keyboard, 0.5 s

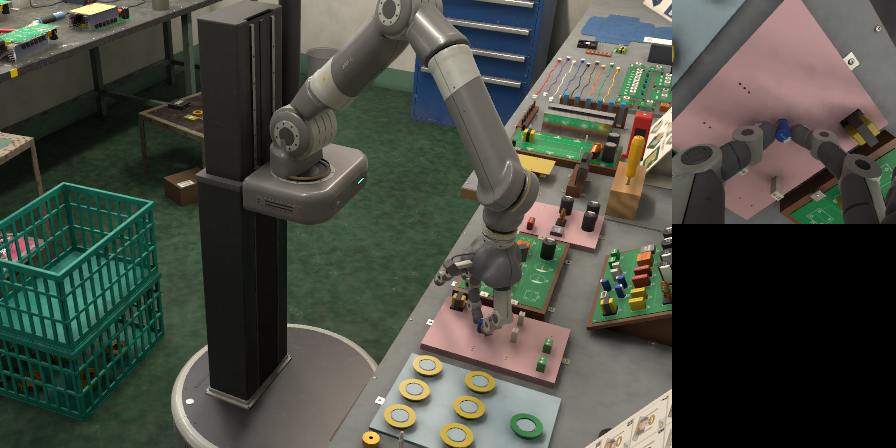R 303 837 1141, -1 100 3, -34 -4 94, 13, tips 0 -20 176, 30 122 159, 0 16 178, -30 123 158. Base. Camera 881, 2 49 87, 100 -3 0

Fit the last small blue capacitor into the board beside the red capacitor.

> d11 r40 w34 q14 x13 thumb 0 1 0 index 0 -12 9 ring 0 -12 8
